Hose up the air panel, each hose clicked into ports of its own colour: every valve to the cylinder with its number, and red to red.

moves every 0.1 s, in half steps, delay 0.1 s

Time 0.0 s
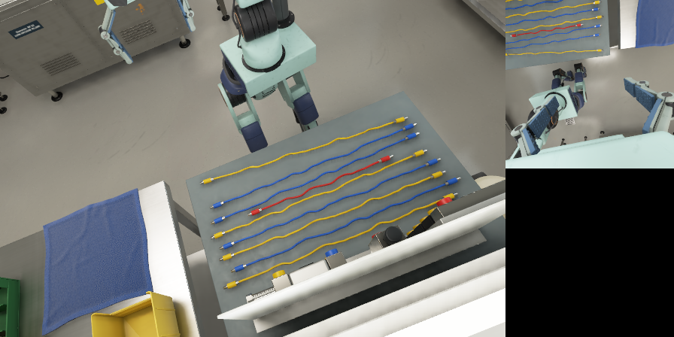C562 R426614380500600500411500454138e461571456

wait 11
R500502500
R500510500e500510500
R500520500e500522500
R500528500e500530500
R500536500e500536500
R500546500e499540502
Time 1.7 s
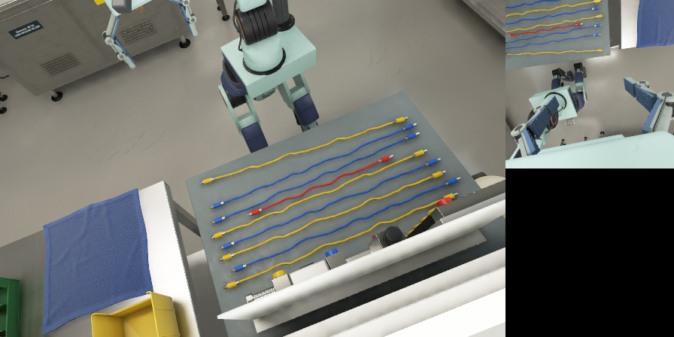C562 R426618380500600500411500454138e461575457

R500548500e498542504
R500546500e499542502
R500544500e499542502
R500542500e500540500
R500538500e500540500
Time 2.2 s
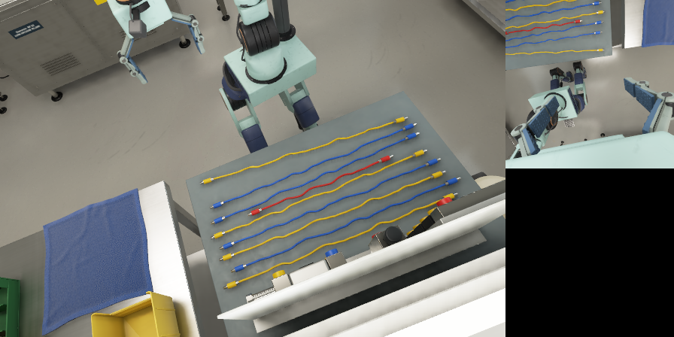C562 R426631380500600500411500454138e460586457

R500538500e500540500
R500538500e501540498
R500542500e500542500
R500542500e500542500
R500540500e500542500
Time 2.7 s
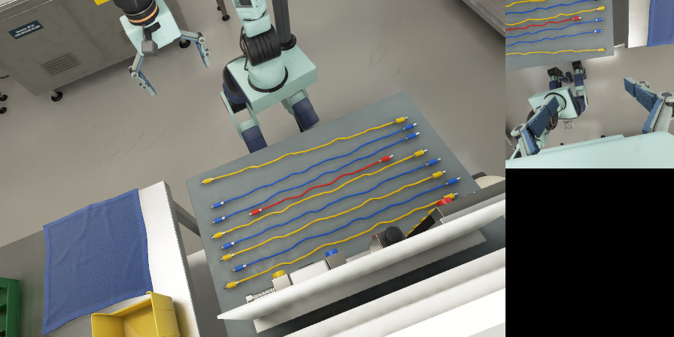C562 R426642380500600500411500454138e460598457

R500540500e500540500
R500540500e500540500
R500538500e500540500
R500540500e500540500
R500540500e500540500
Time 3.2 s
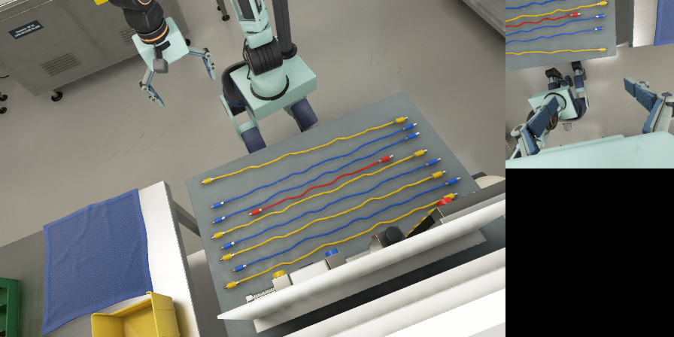C562 R426654380500600500411500454138e460609457

R500538500e500540500
R500540500e500540500
R500540500e500540500
R500540500e500540500
R500540500e500540500
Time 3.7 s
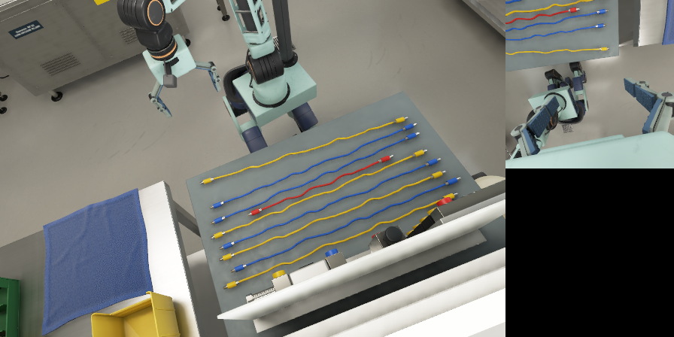C562 R426665380500600500411500454138e460620457

R500538500e501540498
R500530500e502540496
R500522500e502534494
R500512500e501518498
R500506500e500506500
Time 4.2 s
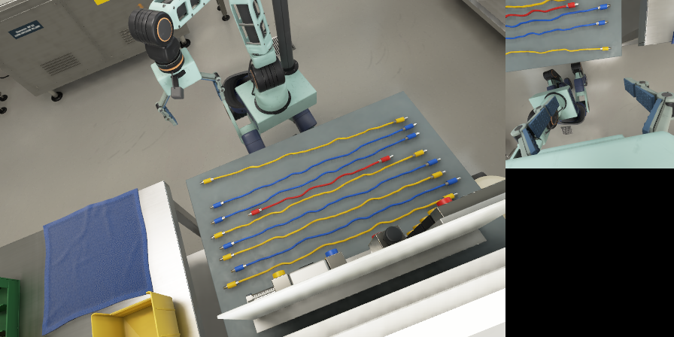C562 R426674380500600500411500454138e461631456

hold
hold
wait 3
Re489502506
hold
R507502499500498500460e488502508
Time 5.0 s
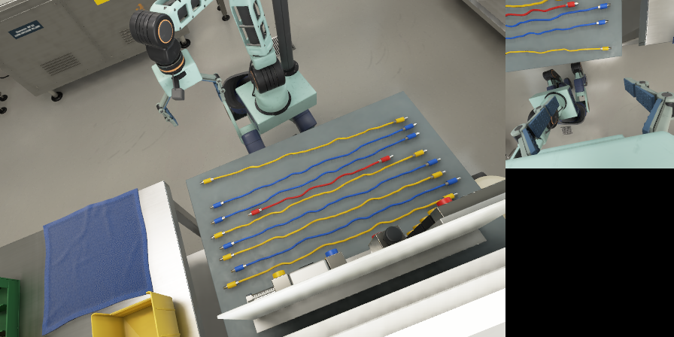C562 R426675380500600500411500454138e460632457

R527506492498494499460e491502511
R547512485494488498460
R569516479493482495460
R587518473493478495460
R596520470493476495460
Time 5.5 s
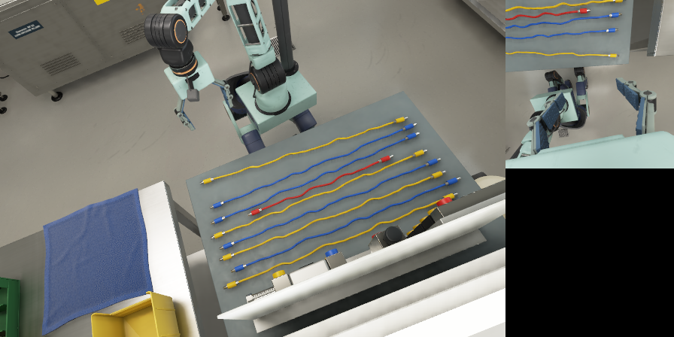C562 R436677377502600497415500447106e457632461

R601522470492474493460
R601522470490474492460
R602522468490474492462
R602522468493474491500
R602524468493474491500
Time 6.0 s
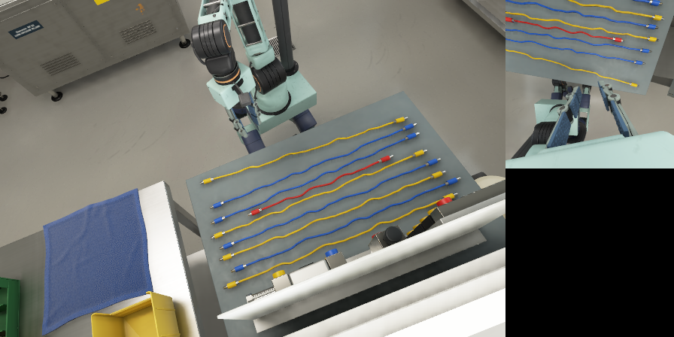C562 R464683369509599491431499428034e456633461

R602522468493474491500
R603522469493474491500
R604524467494472489500
R600522467496474490500
R600522467496474490500
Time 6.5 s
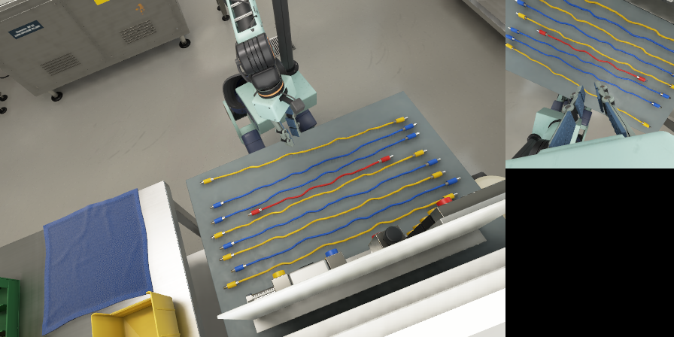C562 R492689360519598489451500413025e460631454

R602522466494474489500
R600522467494474489500
R600522467496474490500
R602522466498474488500
R600522467498474488500
